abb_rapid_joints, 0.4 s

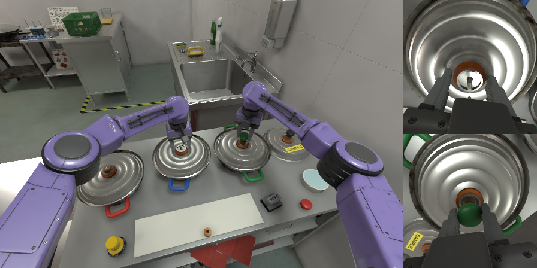R joints 87 24 95 51 -59 -110 -89, 659 -211 155, 1 0 -100, 48 87 0, 38. L joints 97 6 63 49 -40 -90 74, 632 66 119, 0 0 -100, 16 -99 0, 58. Torso joints 762. Base. Camera 131 -3 682, 72 -3 -70, -4 -100 0
T_ROB_R: MoveAbsJ [86.5,23.8,94.5,51.0,-59.3,-109.7,-88.6], vmax, fine, tool0;
T_ROB_R: g_MoveTo 38.2;
T_ROB_L: MoveAbsJ [96.9,5.6,63.4,48.7,-40.3,-90.4,74.4], vmax, fine, tool0;
T_ROB_L: g_MoveTo 57.8;
Set_torso [761.9];
Set_base [0.0,0.0,0.0];

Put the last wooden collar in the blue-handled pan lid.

T_ROB_R: MoveAbsJ [89.6,23.6,87.2,50.5,-55.1,-105.6,-32.0], vmax, fine, tool0;
T_ROB_R: g_MoveTo 0.3;
T_ROB_L: MoveAbsJ [105.3,11.2,62.8,65.9,-39.1,-89.8,83.5], vmax, fine, tool0;
T_ROB_L: g_MoveTo 54.8;
